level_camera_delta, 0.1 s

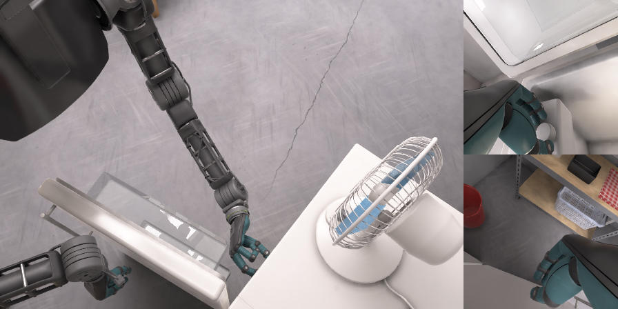R -279 1022 126, 38 85 38, -53 53 -66, 11, tips 15 34 125, 21 59 125, 4 60 125, -12 60 122. L 74 1036 150, 77 0 -64, 58 43 70, 33, tips 15 -23 124, 24 -71 125, 6 -70 126, -10 -40 66. Camera 1810, -1 91 41, 100 1 0

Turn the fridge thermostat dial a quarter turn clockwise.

R499500501500500500499t500501500i500500500m500499501r500500500 L504501498500500500493t500500500i500505500m500506500r500501499
